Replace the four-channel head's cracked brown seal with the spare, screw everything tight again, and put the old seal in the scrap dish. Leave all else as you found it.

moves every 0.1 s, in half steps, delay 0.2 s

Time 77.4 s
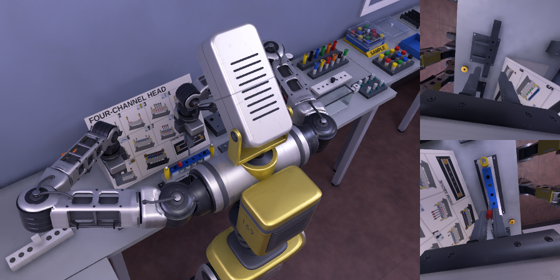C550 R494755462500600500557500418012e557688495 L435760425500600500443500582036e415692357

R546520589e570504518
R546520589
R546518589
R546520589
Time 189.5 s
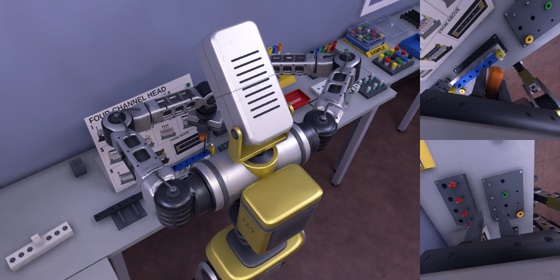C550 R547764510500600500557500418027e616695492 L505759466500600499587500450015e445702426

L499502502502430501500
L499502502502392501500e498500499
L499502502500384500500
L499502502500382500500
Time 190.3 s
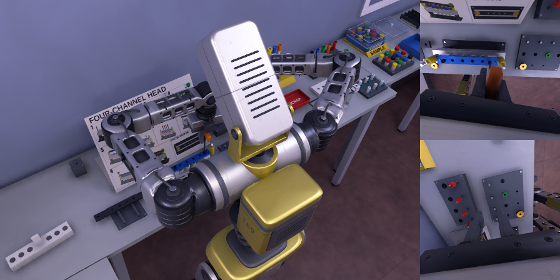C550 R547764510500600500557500418027e616695492 L505758466500600500587500550015e445703426

L498502499502384501500
L498502499502382501500
L498502499500382500500e500502500
L498502499500382500500
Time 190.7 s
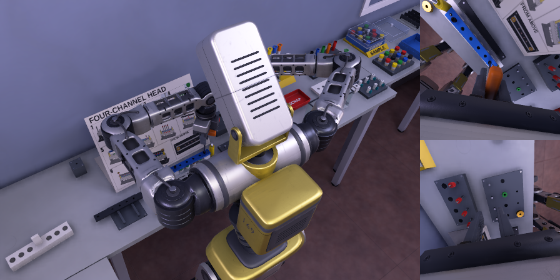C550 R547764510500600500557500418027e616695492 L505758466500600500518500598015e445704426

L498502499500382500500
L500502500500382500500
L500502500499382502500
L501502498499382502500
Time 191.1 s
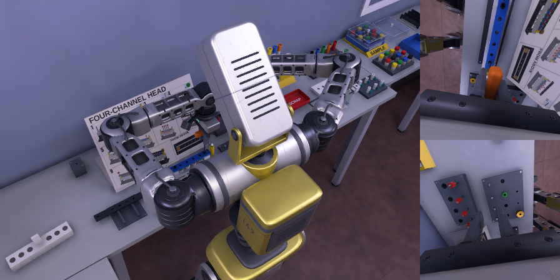C550 R547764510500600500557500418027e616696492 L505758465501600500436500577015e444706425

L501502498500384500500
L500502500500384500500
L500502500500382500500e503508499
L502502501499382502500
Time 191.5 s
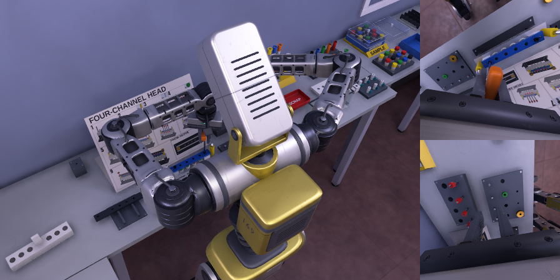C550 R547764510500600500557500418027e616696492 L505758465500600500400500501015e445708425

L502502501499390502500
L500502500500432500500
hold
L500502500500496500500
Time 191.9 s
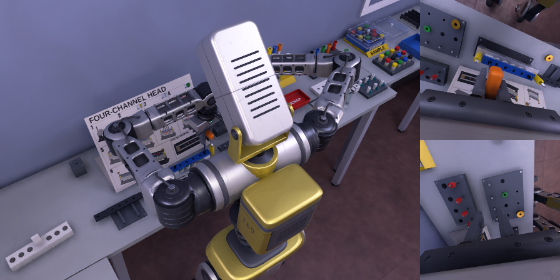C550 R547764510500600500557500418027e616695492 L506758465500600500431500428015e446710425

hold
hold
L500502500500474500500
L500502500500454500500
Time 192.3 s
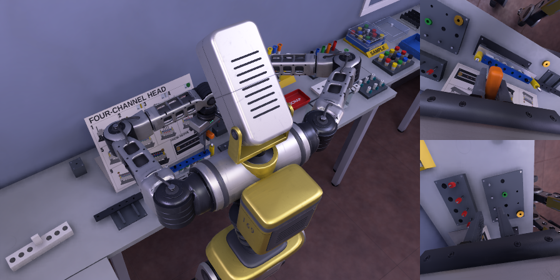C550 R547764510500600500557500418027e616695492 L506758465500600500434500425015e446711425

L500502500500466500500
hold
hold
hold
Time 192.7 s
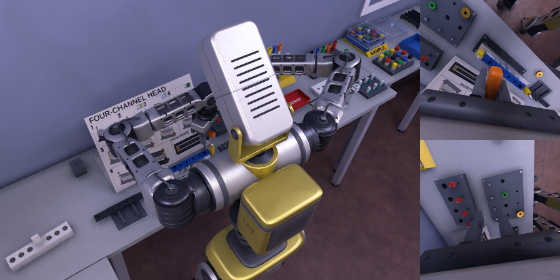C550 R547764510500600500557500418027e616695492 L505758465500600500452500412015e446712425

hold
L500502500500474500500e500498500
L502502501500454500500
L502502501500466500500
hold
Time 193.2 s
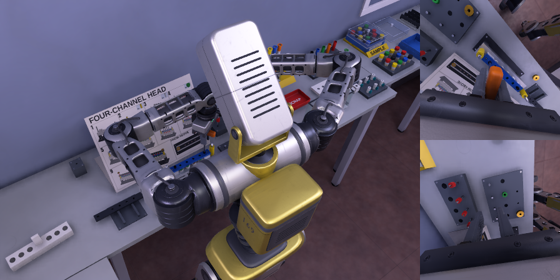C550 R547764510500600500557500418027e616695492 L506758465500600500468500405015e446712425

hold
L500492500
L500482500
L500474500
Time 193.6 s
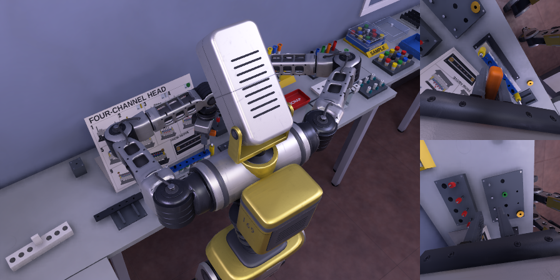C550 R547764510500600500557500418027e616695492 L506758465500600500473500404015e446712425

L498470499
L492460497500506500500
L481456489500516500500e480460491
L457468478500534500500e459450475
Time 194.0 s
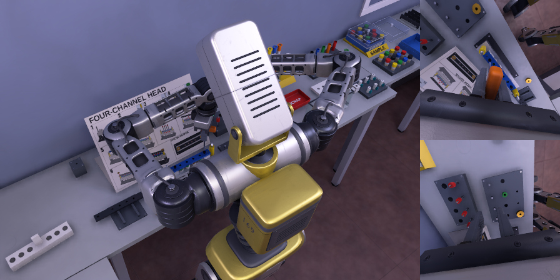C550 R547764510500600500557500418027e616695492 L505751465500600500472500404015e446708426

L433484467498550499500
L419494460498562499500
L411498457500568500500
L409502456499570502500
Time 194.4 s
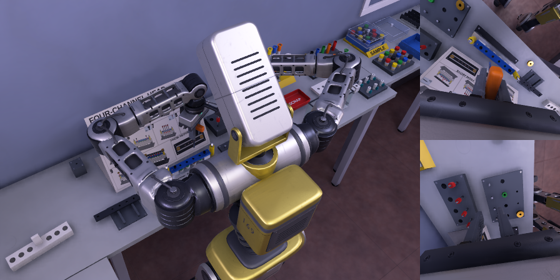C550 R547764510500600500557500418027e616696492 L494746460500600500446500416015e438702420

L409500456499572502500
L409500453500572500500
L409500453500572500500e457494406
L409500456499572502500
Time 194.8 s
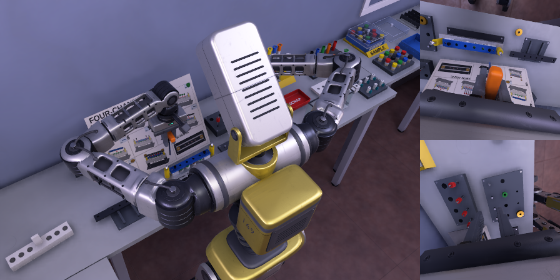C550 R547764510500600500557500418027e616696492 L471746449500600500408501462015e421703398

L409500456499572502500
L408500455499572502500
L408500455499572502500
L409500456500572500500
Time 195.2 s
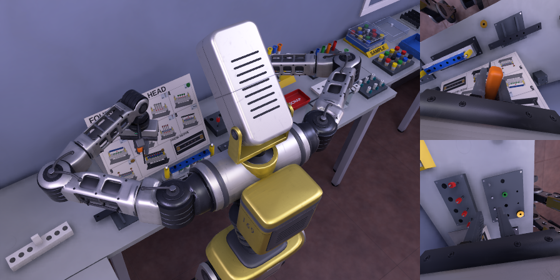C550 R547764510500600500557500418027e616695492 L450746439500600500401500515015e415702377

L409500460500572500500
L404502471499568502500
L400506488499560502500
L400510512500548500500e500496500
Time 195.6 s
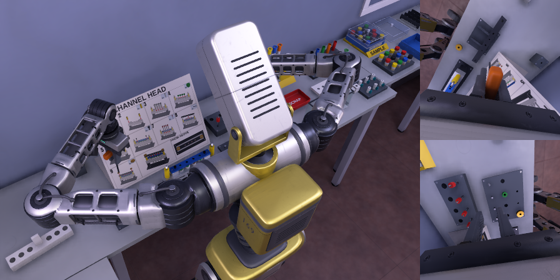C550 R547764510500600500557500418027e616695492 L430747431500600500423500563015e414702362

L403512536500534500500e498496528
L412514559501520503500
L422514573501510503500
L428516579
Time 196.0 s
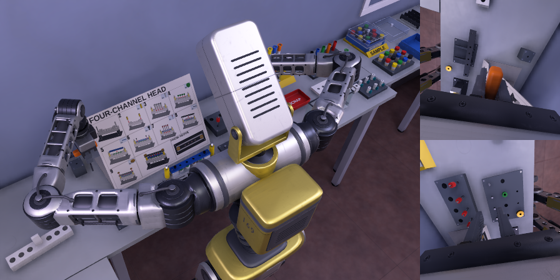C550 R547764510500600500557500418027e616695492 L411749436501600500441501581015e414701363

L429516580
L435522575
L443530567
L460548548
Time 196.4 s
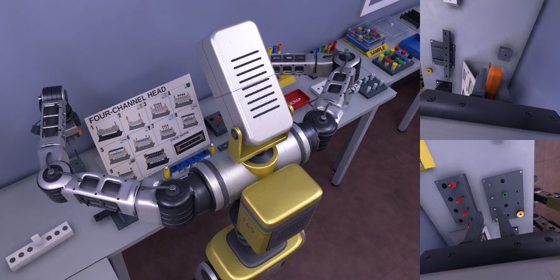C550 R547764510500600500557500418027e616695492 L395753453501600499443501582015e416703382

L478562529
L493566514
L500560507
L501548503
